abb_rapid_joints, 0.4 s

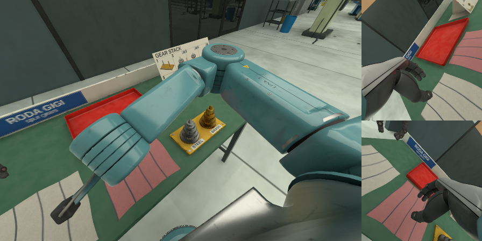R joints 101 10 -89 128 -124 98 -79, 368 36 180, 0 0 -100, 97 26 0, 42, tips 14 18 125, 24 75 126, 6 75 125. L joints 100 82 -84 134 69 -68 47, 438 299 202, 0 0 -100, -98 18 0, 41, tips 15 -19 124, 23 -74 125, 6 -75 125. Torso joints 268. Base. Camera 153 -37 522, 60 -32 -73, -48 -88 0
T_ROB_R: MoveAbsJ [100.6,9.9,-89.2,128.3,-124.2,98.1,-79.2], vmax, fine, tool0;
T_ROB_R: g_MoveTo 41.6;
T_ROB_R: Set_thumb [14.4,18.3,124.6];
T_ROB_R: Set_index [24.2,74.7,125.7];
T_ROB_R: Set_middle [5.9,75.1,125.2];
T_ROB_L: MoveAbsJ [100.4,81.6,-84.1,134.3,69.2,-68.3,46.5], vmax, fine, tool0;
T_ROB_L: g_MoveTo 40.7;
T_ROB_L: Set_thumb [15.0,-18.8,124.3];
T_ROB_L: Set_index [23.4,-74.3,125.4];
T_ROB_L: Set_middle [6.2,-74.7,125.2];
Set_torso [268.0];
Set_base [0.0,0.0,0.0];

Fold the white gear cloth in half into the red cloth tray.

T_ROB_R: MoveAbsJ [100.5,10.3,-89.2,128.6,-124.4,97.9,-79.2], vmax, fine, tool0;
T_ROB_R: g_MoveTo 41.8;
T_ROB_R: Set_thumb [14.6,18.4,124.6];
T_ROB_R: Set_index [24.2,74.6,125.7];
T_ROB_R: Set_middle [5.9,75.0,125.2];
T_ROB_L: MoveAbsJ [100.4,81.2,-84.1,134.2,69.2,-68.7,46.8], vmax, fine, tool0;
T_ROB_L: g_MoveTo 40.6;
T_ROB_L: Set_thumb [14.8,-19.0,124.3];
T_ROB_L: Set_index [23.4,-74.0,125.4];
T_ROB_L: Set_middle [6.3,-74.7,125.2];
Set_base [-64.8,35.7,9.9];
